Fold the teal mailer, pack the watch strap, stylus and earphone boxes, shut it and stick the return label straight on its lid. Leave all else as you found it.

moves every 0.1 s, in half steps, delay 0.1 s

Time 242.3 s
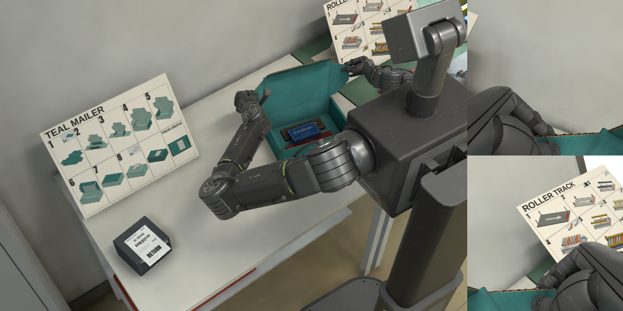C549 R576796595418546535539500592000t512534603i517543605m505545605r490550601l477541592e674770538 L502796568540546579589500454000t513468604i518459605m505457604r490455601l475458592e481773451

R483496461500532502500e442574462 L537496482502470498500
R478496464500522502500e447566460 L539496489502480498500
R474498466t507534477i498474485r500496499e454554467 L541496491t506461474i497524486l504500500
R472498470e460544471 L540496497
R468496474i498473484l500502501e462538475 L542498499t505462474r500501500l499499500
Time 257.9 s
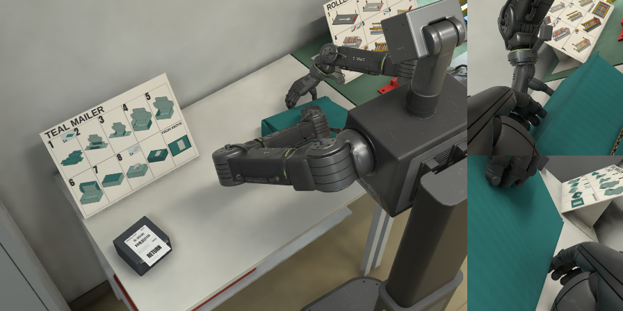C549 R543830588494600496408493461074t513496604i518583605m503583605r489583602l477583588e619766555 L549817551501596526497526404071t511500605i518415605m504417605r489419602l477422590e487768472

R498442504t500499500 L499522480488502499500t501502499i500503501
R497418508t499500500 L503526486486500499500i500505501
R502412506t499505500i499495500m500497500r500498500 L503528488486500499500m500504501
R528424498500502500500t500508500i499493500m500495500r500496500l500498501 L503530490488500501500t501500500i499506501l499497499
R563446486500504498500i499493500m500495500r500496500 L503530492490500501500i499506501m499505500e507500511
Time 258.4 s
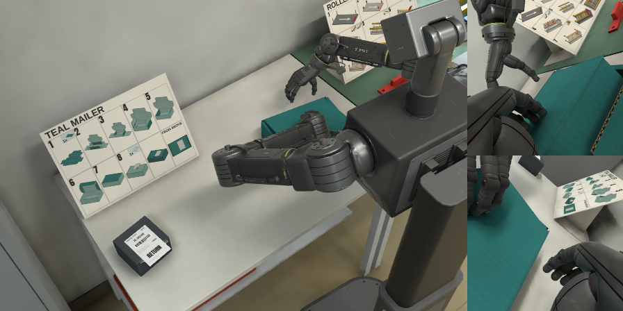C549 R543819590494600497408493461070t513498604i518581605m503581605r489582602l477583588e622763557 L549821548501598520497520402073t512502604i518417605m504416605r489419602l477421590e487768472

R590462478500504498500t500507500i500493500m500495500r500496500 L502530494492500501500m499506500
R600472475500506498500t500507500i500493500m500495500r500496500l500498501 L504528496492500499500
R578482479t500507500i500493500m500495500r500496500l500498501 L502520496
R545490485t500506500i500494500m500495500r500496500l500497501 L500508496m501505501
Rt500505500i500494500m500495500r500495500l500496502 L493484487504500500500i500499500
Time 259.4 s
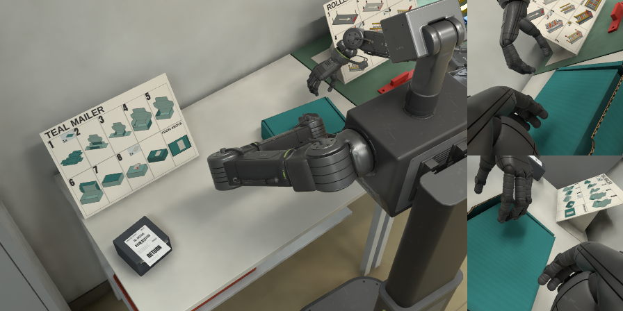C549 R559812586495600497407494464035t513515604i518562605m503565605r490567602l477570592e644760559 L546816544501597523497523403069t512502604i518420606m504421606r489419602l476419589e483766468

Ri500497500m500495500r500495500l500495500 L496484494504500500500e492490497
Rt500503500i500496500m500495500r500495500l500495500 Lm500499500
Rt500503500m500495500r500495500l500495500
Rt500503500i500497500m500495500r500495500l500495500
Rt500503500i500497500m500495500r500495500l500495500
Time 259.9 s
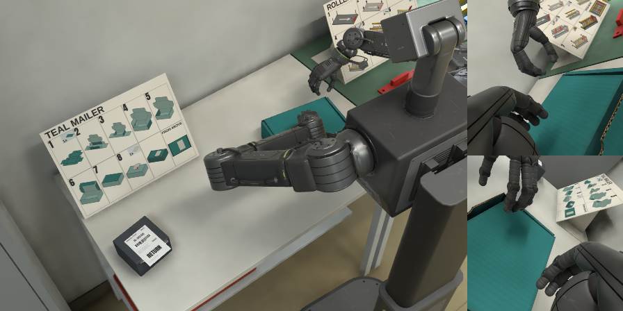C549 R559812586495600497407494464025t513519604i518556605m503557605r490560602l477562592e644760559 L546815543501597525497525403070t512502604i518420606m503419605r489419602l476419589e482765467

Rt500503500i500497500m500495500r500495500l500495500
R502498498t500503500i500497500m500495500r500494500l500495500
Rt500503500i500497500m500495500r500494500l500495500
Rt500504500i500497500m500495500r500494500l500495500
Ri500497500m500495500r500494500l500495500
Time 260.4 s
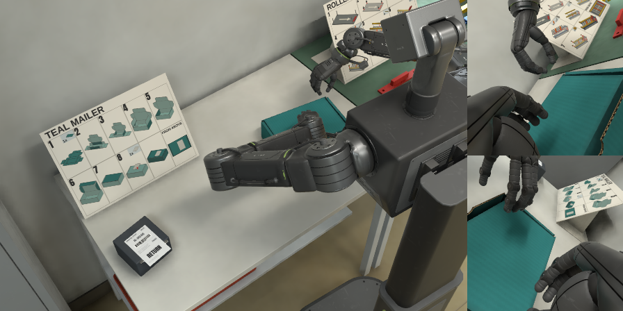C549 R559812586495600497407494464015t513523604i518552605m503550605r490552602l477555592e644760559 L546814543501597525497525403070t512502604i518420606m503419605r489419602l476419589e482765467

Rt499504500i500497500m500495500r500494500l500495500
Rt499504500i500496500m500495500r500494500l500495500
Rt500504500m500496500r500495500l500495500
Rt500504500i500496500l500495500
R504500498t500504500i500496500l500496500
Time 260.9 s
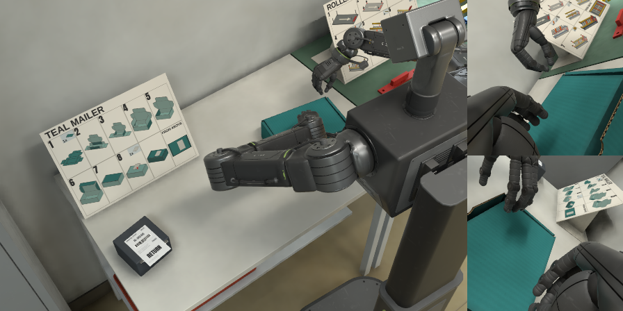C549 R559812586495600497407494464002t513529604i518547605m503542605r489543603l477547592e644760559 L546814543501597525497525403070t512502604i518420606m503419605r489419602l476419589e482765467

R530498506500506500500t500504500i500496500
R565496516500514500500t500504500i500496500
R596492526500520500500t500504500
R614492530500524500500t500502500i500499500m500499500
R620492532500526500500t501506498i500497499m500498499
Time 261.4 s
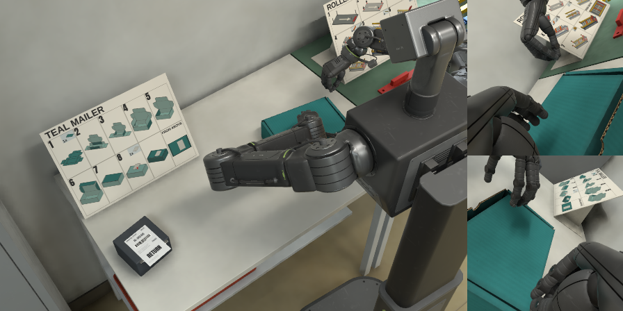C549 R568811589495600498405494470000t513534605i518543606m503542605r490542603l477544592e650759558 L546814543501597525497525403070t512502604i518420606m503419605r489419602l476419589e482765467

R620494532500526498500t501509497i499494498m500497499
R618492532500526498500t501509497
R616494532500526498500
R591492524
R557496514500512500500
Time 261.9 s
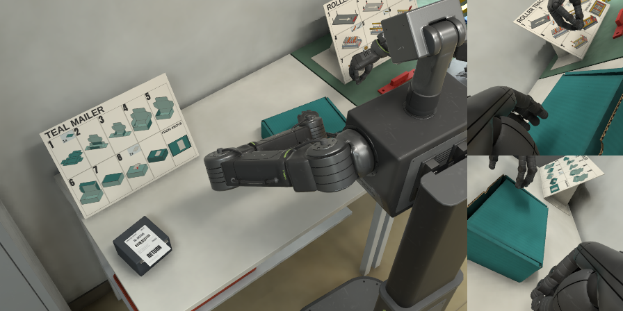C549 R591810596495600499401495488000t512536604i517543606m503541605r490542603l477544592e668754553 L546814543501597524497525403070t512502604i518420606m503419605r489419602l476419589e482765467

hold
hold
hold
hold
hold
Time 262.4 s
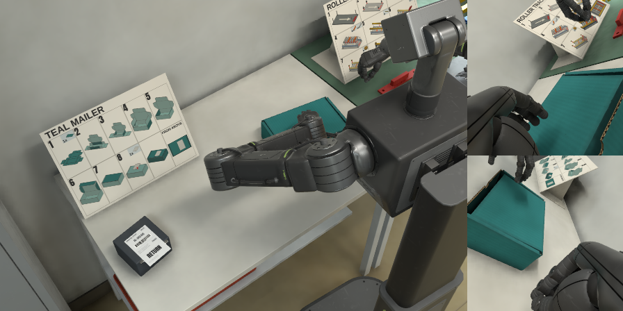C549 R596810597495600499401495491000t512536604i517543606m503541605r490542603l477544592e672752551 L546815543501597524497524403070t512502604i518420606m503419605r489419602l476419589e482765467

B496500507
B488500523
R498496494 B479499541
B472498555
B468498563
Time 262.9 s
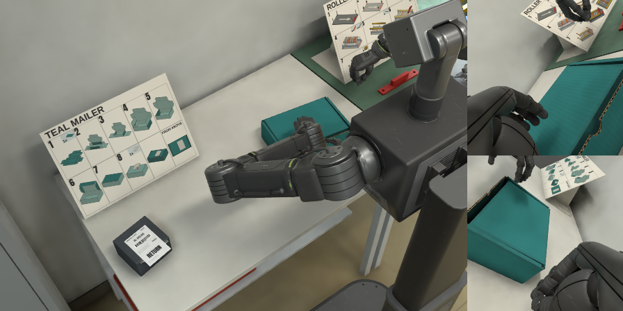C549 R587810592495600498402495483000t512536604i517543606m503541605r490542603l477544592e669752551 L541815535499597524505524403070t512502604i518420606m503419605r489419602l476419589e484765457

B467498564
B471498557
B477498544
B486499527
hold
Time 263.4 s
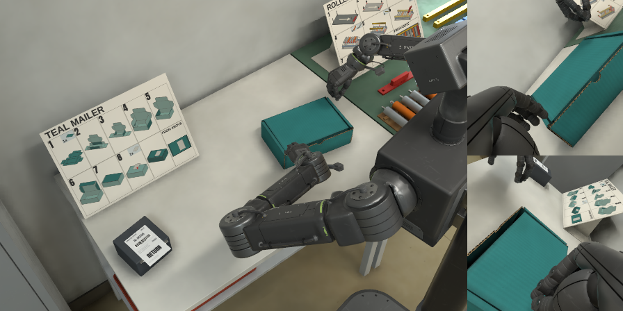C549 R569810575495600498407495464000t512536604i517543606m503541605r490542603l477544592e655752552 L535814510494597524524525406070t512502604i518420606m503419605r489419602l476419589e494765422

hold
hold
hold
R504494494502500500500
hold
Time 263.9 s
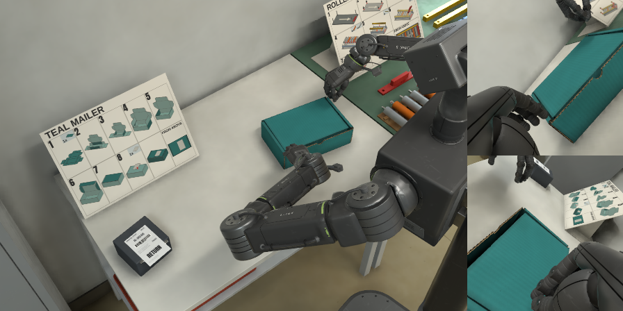C549 R567810575495600497407495463000t512536604i517543606m503541605r490542603l477544592e654752552 L534815510494597524524524406070t512502604i518420606m503419605r489419602l476419589e495765419

hold
R498500498
hold
hold
hold
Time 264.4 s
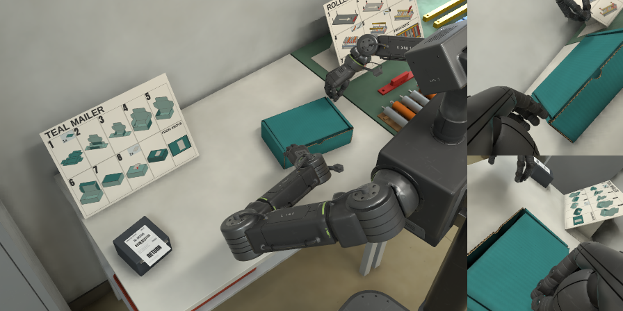C549 R568810575495600498407495463000t512536604i517543606m503541605r490542603l477544592e654752552 L534815510494597524524524406070t512502604i518420606m503419605r489419602l476419589e495765419

hold
hold
hold
L481496483507502486500t500494500i500503500m500505500r500506500l500504502
L460494465512504471500t500489500i500509500m500511500r500511500l501510502
L430488439518506463500t500488500i500510500m500512500r500513500l501511502
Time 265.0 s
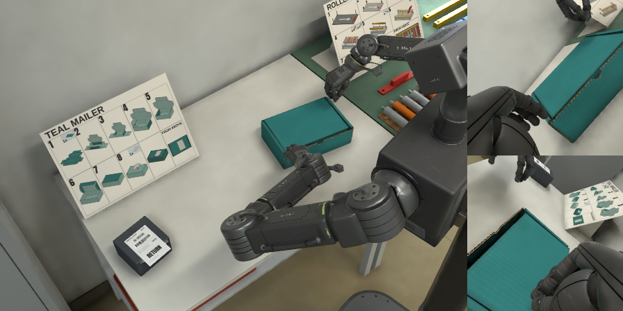C549 R568810575495600498407495463000t512536604i517543606m503541605r490542603l477544592e654752552 L534814509495597524524525406068t513501604i518420606m503420605r489420602l476420590e495765418

L407484418523504461500t500488500i500510500m500512500r500512500l500511501
L392482405524502468500t500490500i500510500m500505500r500505500l500505500
L387482398526500474500t500496500i500504500m500505500r500505500l500505500
L385484396523496482500t500497500i500505500m500504500
L385484394523494487500t500499500i500503499m500501500
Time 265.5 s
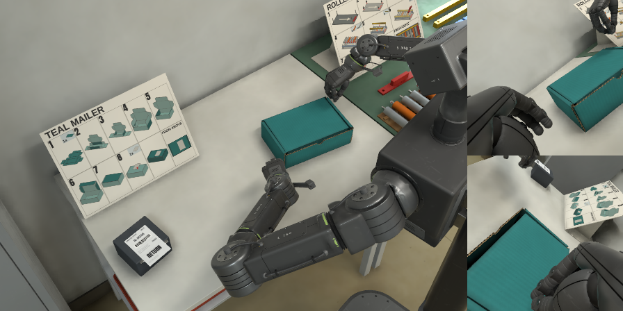C549 R568810575495600498407495463000t512536604i517543606m503541605r490542603l477544592e654752552 L518812496517591537528531409037t513485604i518435606m504435605r489435602l477434592e491758391

L385486394520492493500t500494499i499506499m500501500
L385488396520490499500t500499500i500502500
L385490396518488505500t500496500i500503500m500502500
L385492396517486509500t500502500i500498500m500501500
L385494396515482515500
